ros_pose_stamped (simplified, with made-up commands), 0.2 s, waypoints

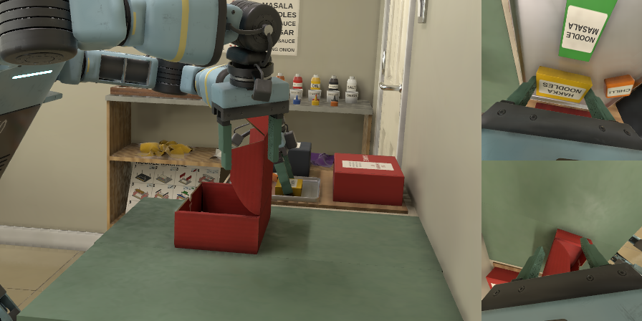R 615 -181 980, 1 17 -99, -85 -52 -10, 70. L 653 278 831, 34 1 -94, -1 100 0, 89. Base. Camera 734 -1217 1192, -13 97 -20, 99 14 4
right_pose: {position: {x: 0.6155, y: -0.1814, z: 0.9801}, orientation: {x: -0.871, y: 0.484, z: 0.036, w: 0.078}}
right_gripper: {position: 0.0703}
left_pose: {position: {x: 0.6530, y: 0.2778, z: 0.8307}, orientation: {x: -0.004, y: 0.985, z: 0.003, w: 0.170}}
left_gripper: {position: 0.0890}
base: {forward: 0.0000, left: 0.0000, turn_left: 0.000}

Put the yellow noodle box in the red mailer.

right_pose: {position: {x: 0.6152, y: -0.1812, z: 0.9802}, orientation: {x: -0.871, y: 0.484, z: 0.036, w: 0.078}}
left_pose: {position: {x: 0.6450, y: 0.2721, z: 0.8587}, orientation: {x: -0.005, y: 0.986, z: -0.002, w: 0.170}}
left_gripper: {position: 0.0864}
base: {forward: 0.0001, left: -0.0002, turn_left: 0.000}
